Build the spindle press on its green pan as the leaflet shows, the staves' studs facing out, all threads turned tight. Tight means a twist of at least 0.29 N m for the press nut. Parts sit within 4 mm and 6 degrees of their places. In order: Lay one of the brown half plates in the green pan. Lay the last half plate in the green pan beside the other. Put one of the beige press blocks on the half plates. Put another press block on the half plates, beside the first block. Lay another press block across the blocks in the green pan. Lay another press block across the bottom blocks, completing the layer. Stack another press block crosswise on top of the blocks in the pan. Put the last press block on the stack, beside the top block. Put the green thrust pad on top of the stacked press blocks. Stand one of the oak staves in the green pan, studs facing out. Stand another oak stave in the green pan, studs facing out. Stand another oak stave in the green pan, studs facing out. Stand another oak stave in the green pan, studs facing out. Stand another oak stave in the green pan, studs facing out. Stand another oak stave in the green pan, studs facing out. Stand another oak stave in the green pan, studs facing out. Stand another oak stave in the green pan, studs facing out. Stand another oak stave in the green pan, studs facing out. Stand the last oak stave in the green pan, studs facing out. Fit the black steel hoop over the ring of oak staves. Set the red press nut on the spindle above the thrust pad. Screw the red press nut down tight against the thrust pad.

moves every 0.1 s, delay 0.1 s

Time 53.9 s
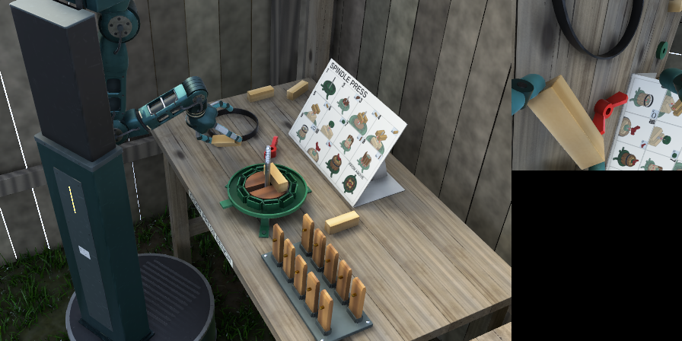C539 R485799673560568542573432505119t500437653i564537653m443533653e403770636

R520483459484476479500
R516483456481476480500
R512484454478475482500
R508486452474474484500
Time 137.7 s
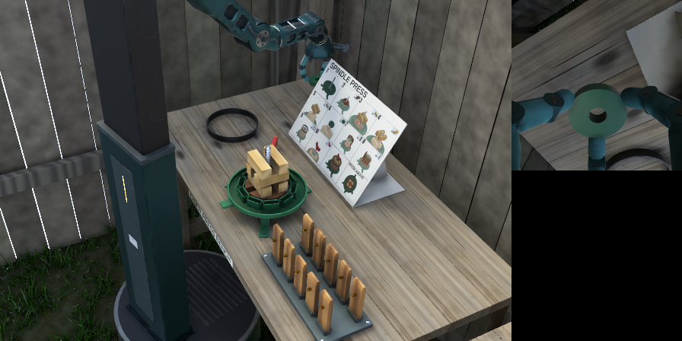C539 R562788737500600499446499416052t500467652i531518654m470517654e505717680

R469489487495492501500
R466486478496492502500
R466485469497493503500
R471485459499496504500
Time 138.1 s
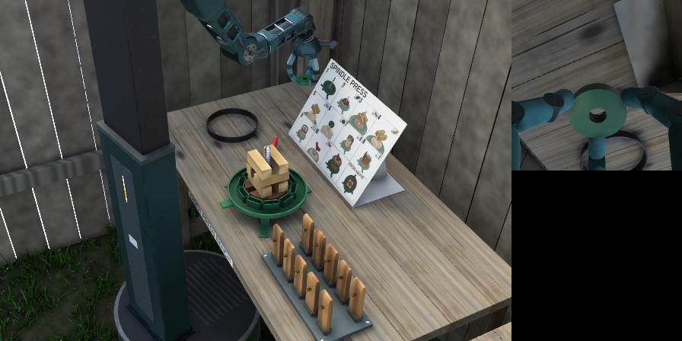C539 R549784730499600493456493410052t500467652i531518654m470517654e496725674

R476486447501499506500
R480487439503502507500
R485488434503504508500
R488489432503505507500
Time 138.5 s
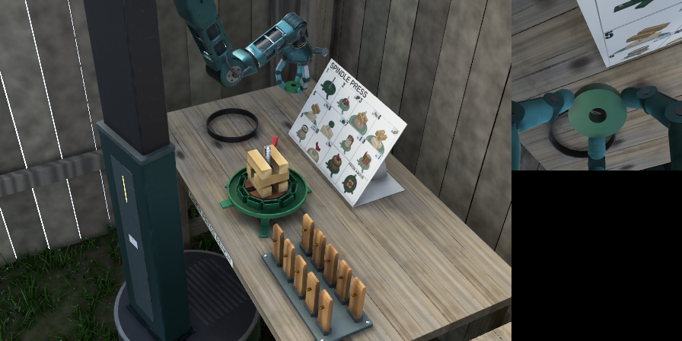C539 R539778707492600496457493410052t500467652i531518654m470517654e485734659

R489489432503507506500
R489489432502508504500
R488488432501508502500
R487487433500508501500
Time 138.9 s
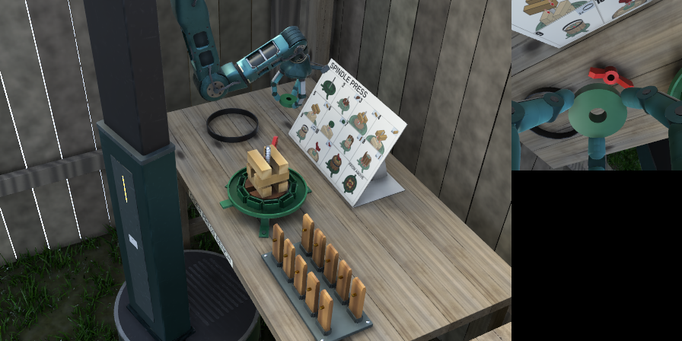C539 R534773679485599501449494414052t500467652i531518654m470517654e476738646

R485486434499509500500
R484486434497510499500
R483487434496511498500
R482488434495512497500
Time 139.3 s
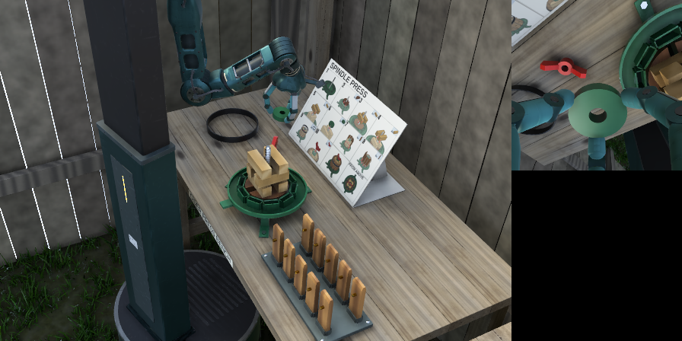C539 R528767650487599502437493422052t500467652i531518654m470517654e466739641

R481489435494513497500
R482491440494513497500
R484493449496511496500
R487496461497509496500
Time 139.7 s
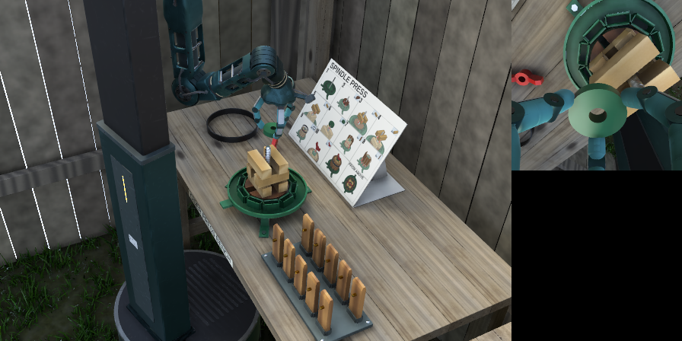C539 R520763624492600498424493436052t500467652i531518654m470517654e462739642

R490498473499506496500
R494501483501504497500
R497504491502503497500
R498505496502501497500
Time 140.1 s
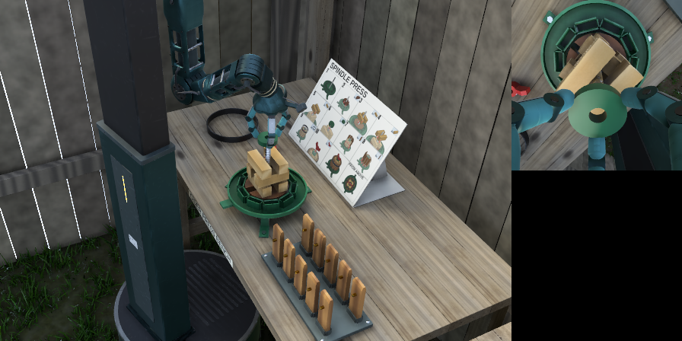C539 R516763614498600499418497442052t500467652i531518654m470517654e461739642

R499503499
hold
hold
R502502500498500501500
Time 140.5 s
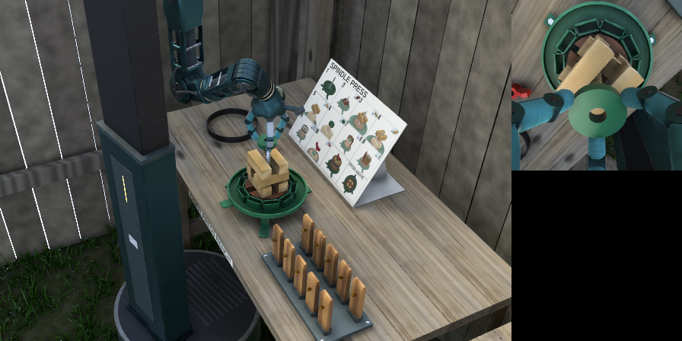C539 R516765614500600500418500442052t500467652i531518654m470517654e460739644

R504505499498500502500
R503507500499500502500
R501507500
R499510500
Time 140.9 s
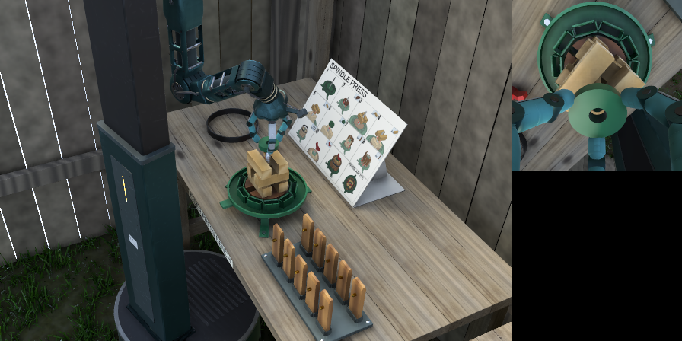C539 R517767614498600498418497442052t500467652i531518654m470517654e460739643

R499513500
R500514500
R500514500
R500511500
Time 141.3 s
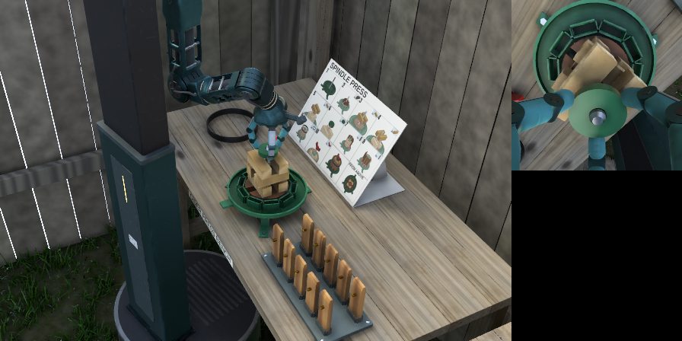C539 R517773613498600498418497442052t500467652i531518654m470517654e458739645

R500507500
R500504500
R500503500
hold
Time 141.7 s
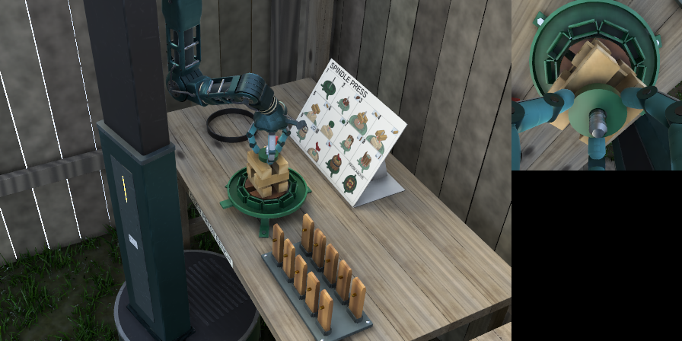C539 R517776613498600498418497442052t500467652i531518654m470517654e457739646

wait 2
Rt500491500i506504500m494504500
hold
Rt500490501i507504501m493504501
Rt500490500i506504500m494504500
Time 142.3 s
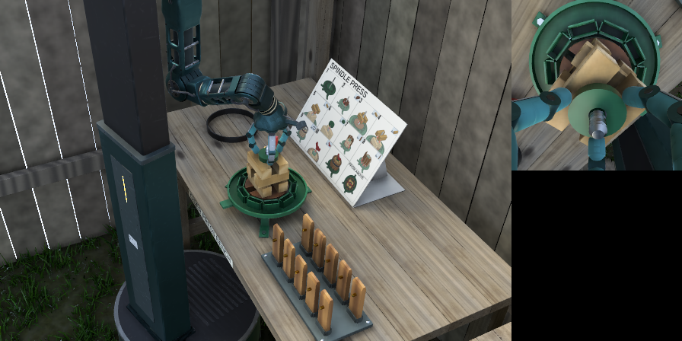C539 R517776613498600498418497442061t500461652i534519654m466519654e457739646

Rt500495500i505503499m495503499
R500501500i503502499
Ri501501499
hold
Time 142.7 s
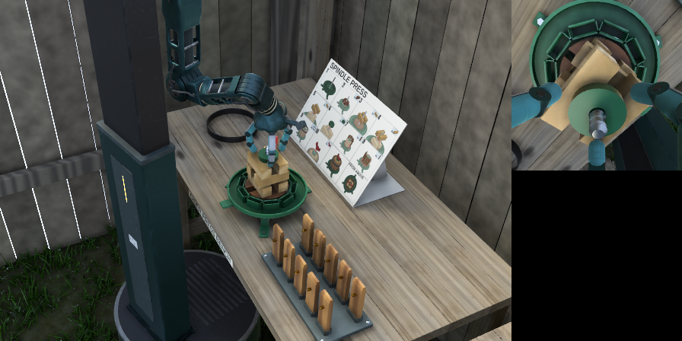C539 R517776613498600498418497442076t500453653i540523653m460523653e457739646

hold
R499488501498497499500t500506500i495497500m506497500
R499477500494493498500t500511500i490494500m510494500
R501475496484481496500t500512500i489494500m511494500
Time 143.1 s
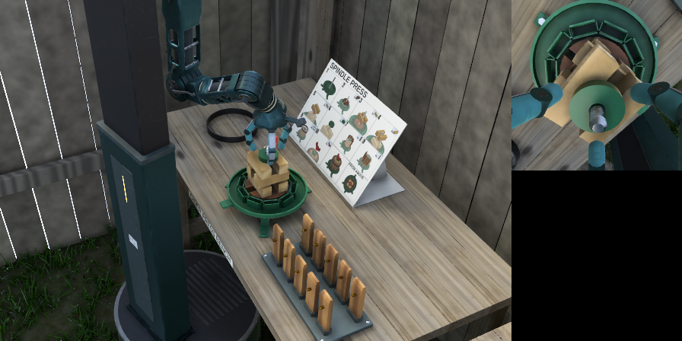C539 R517773614499600496420497440071t500456653i538522653m462522653e457739646

R502479491474468494500t500512500i489493500m511493500
R505484482469462494500t500512500i490494500m511494500
R509489472467461496500t500504499i494497498m506496498
R512494465467460500500t500502499i498499499m502499499
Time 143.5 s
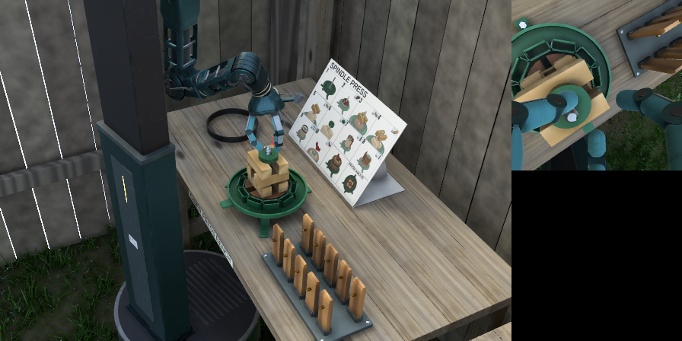C539 R519765607517591462453474416041t500471653i525515653m475514653e454738647

R514498462467460504500t500502499i497498499m503498499
R515503463470459508500t500508498i492495497m508495497
R516507466473459512500t500500501i499500501m501500501
R517512469476458516500t500500501i499500500m501500500
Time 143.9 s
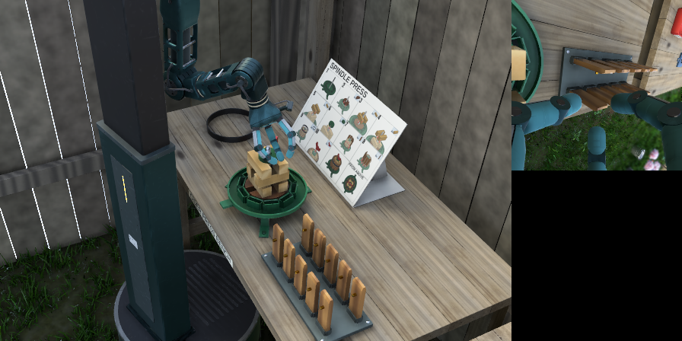C539 R525764590541570442507434425030t500476651i520511651m481511651e454738648

R517515471480457519500t500504499i495497498m505497498
R517519472485456523500t500501501i501501501m499501501
R518521471489456525500
R519521471495456527500t500497501
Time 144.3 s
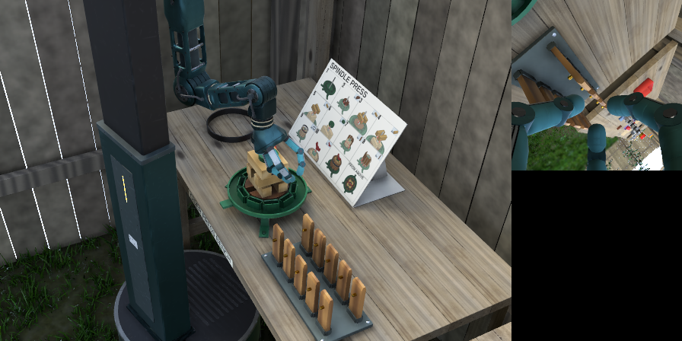C539 R533771578555570455564430468028t500477652i519511651m481511651e463739641

R518520471500458528500t500499500
R517517474504463527500
R515515477506469524500
R513511481507474521500
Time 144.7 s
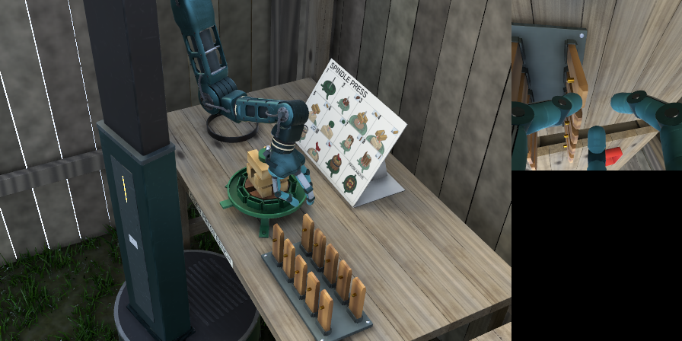C539 R540780567541590485591461514033t500475653i522512653m479512653e482735624

R510508485508478518500
R507505489507483515500
R504504493506488511500
R502502497503494506500
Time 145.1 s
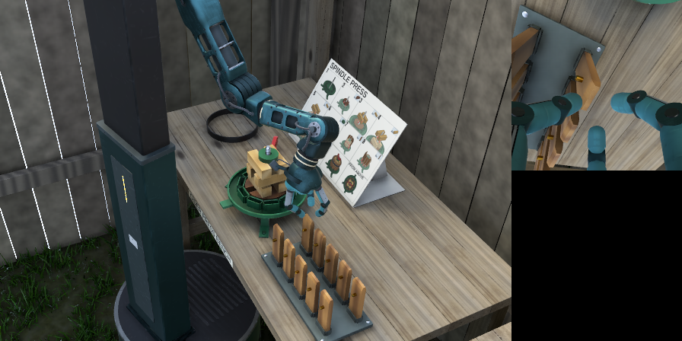C539 R543783561519598505590481539033t500475653i522512653m479512653e498725610

hold
hold
hold
hold
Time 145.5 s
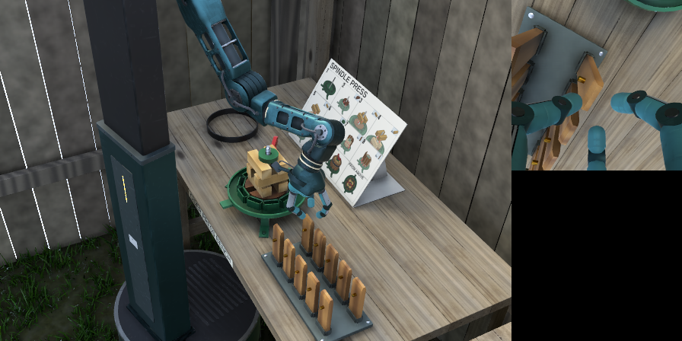C539 R544784561515599507589483542033t500475653i522512653m479512653e501722607

R500509501
R500518501
R500519501
R500514500
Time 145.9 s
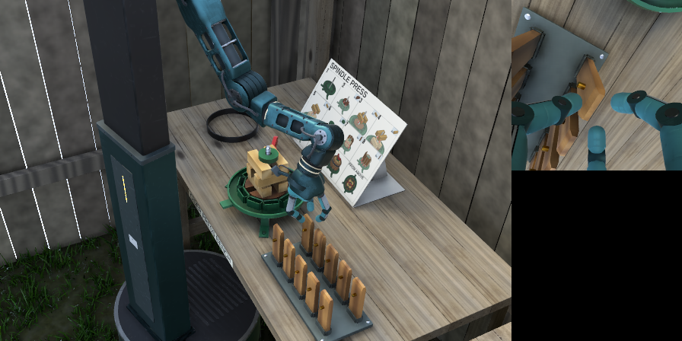C539 R544789561515599507589483541033t500475653i522512653m479512653e501722608

R500507500500499500500
hold
hold
Rt500504502i496498501m504498501
R500500500
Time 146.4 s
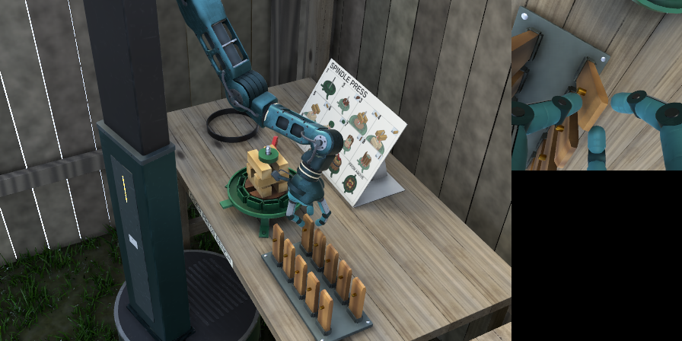C539 R544791561515599507589483542033t500475653i522512653m479512653e501722607

Rt500504502
Rt500508499i495497500m505497500
Rt500509498i495497499m505497499
Rt500508498i495497499m505497499
